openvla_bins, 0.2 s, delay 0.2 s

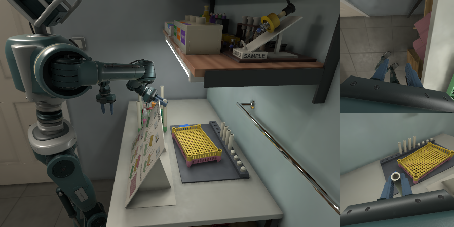R -29 -56 1218, 86 51 10, -16 43 -89, 19. L -405 -10 1403, 0 90 44, 99 7 -14, 46. Base. Camera 670, 0 -90 -44

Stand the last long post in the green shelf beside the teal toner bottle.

128 129 128 128 128 128 0 128 128 128 128 128 128 106 128 128 128
